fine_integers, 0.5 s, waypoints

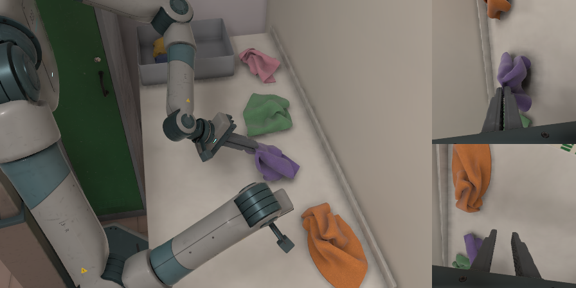R 532 -353 150, 28 37 -88, -95 -5 -32, 30. L 601 -86 120, 82 0 -58, -58 0 -82, 4. Base. Camera 258 -855 1029, 20 65 -73, 95 -30 -1
53178,-35315,15048,-19796,17703,574,3036,60147,-8598,11979,-16505,16468,-8557,355,0,0,0

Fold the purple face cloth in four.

53180,-35305,15023,-19818,17703,569,3036,53475,-8636,6246,-17042,16274,-9394,4,-2,-9,-1
